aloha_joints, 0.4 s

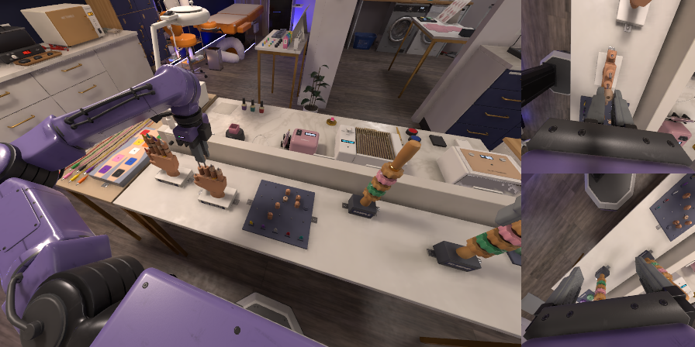R joints 168 69 57 117 66 155 -167, 320 -299 395, 0 0 -100, 50 87 0, 94. L joints 121 74 75 113 -32 -125 -4, 439 331 230, 0 0 -100, 100 4 0, 17. Torso joints 686. Base. Camera 123 27 618, 61 22 -76, 34 -94 0
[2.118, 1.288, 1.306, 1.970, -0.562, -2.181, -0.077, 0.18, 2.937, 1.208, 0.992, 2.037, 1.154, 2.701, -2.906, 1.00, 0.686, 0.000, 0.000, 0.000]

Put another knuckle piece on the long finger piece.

[2.104, 1.297, 1.301, 1.978, -0.587, -2.163, -0.091, 0.11, 2.936, 1.208, 0.992, 2.037, 1.154, 2.700, -2.906, 1.00, 0.686, 0.000, 0.000, 0.000]
